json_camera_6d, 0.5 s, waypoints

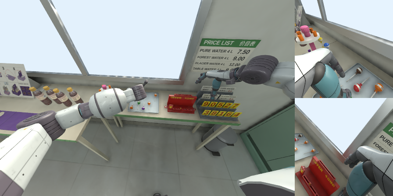R 360 -57 612, -3 60 80, -30 -77 57, 119, tips 21 -14 152, 30 130 154, 6 130 155. L -98 -8 819, 22 34 91, 89 30 -33, 21, tips 22 -29 153, 23 -87 155, 9 -54 93. Base. Camera 678, 0 -68 -74
{"right": {"position": [0.360, -0.057, 0.612], "rotation": [-0.955, 0.219, -0.200, -0.295, -0.768, 0.569], "gripper": 0.119, "thumb": [0.021, -0.014, 0.152], "index": [0.030, 0.130, 0.154], "middle": [0.006, 0.130, 0.155]}, "left": {"position": [-0.098, -0.008, 0.819], "rotation": [0.392, -0.889, 0.238, 0.892, 0.304, -0.334], "gripper": 0.021, "thumb": [0.022, -0.029, 0.153], "index": [0.023, -0.087, 0.155], "middle": [0.009, -0.054, 0.093]}, "base": [0.000, 0.000, 0.000]}

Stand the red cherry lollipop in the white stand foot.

{"right": {"position": [0.359, -0.057, 0.612], "rotation": [-0.955, 0.219, -0.200, -0.296, -0.768, 0.568], "gripper": 0.119, "thumb": [0.021, -0.014, 0.152], "index": [0.030, 0.130, 0.154], "middle": [0.006, 0.130, 0.155]}, "left": {"position": [-0.091, -0.011, 0.828], "rotation": [0.431, -0.877, 0.213, 0.877, 0.351, -0.329], "gripper": 0.022, "thumb": [0.022, -0.028, 0.153], "index": [0.023, -0.087, 0.155], "middle": [0.009, -0.054, 0.093]}, "base": [0.000, 0.000, 0.000]}
